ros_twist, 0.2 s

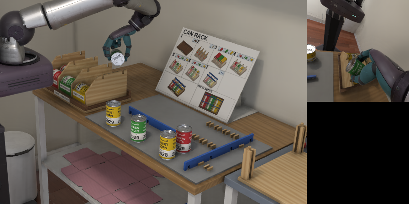R 500 55 1018, -14 -4 -99, -85 51 11, 47, tips 15 14 124, 24 76 125, 6 76 126, -10 43 56, -22 42 51. Base. Camera -618 -1531 1662, 59 71 -39, 78 -63 4

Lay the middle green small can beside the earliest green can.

twist: {linear: {x: -0.068, y: 0.217, z: -0.006}, angular: {x: 0.17, y: 0.06, z: 0.84}}
gripper: {position: 0.033}
thumb: {thumb_x: 0.000, thumb_y: 0.000, thumb_z: 0.000}
index: {index_x: 0.000, index_y: 0.000, index_z: 0.000}
middle: {middle_x: 0.000, middle_y: 0.000, middle_z: 0.000}
ring: {ring_x: 0.000, ring_y: 0.000, ring_z: 0.000}
little: {little_x: 0.000, little_y: 0.000, little_z: 0.000}
cmd_vel: {linear: {x: 0.000, y: 0.000}, angular: {z: 0.00}}
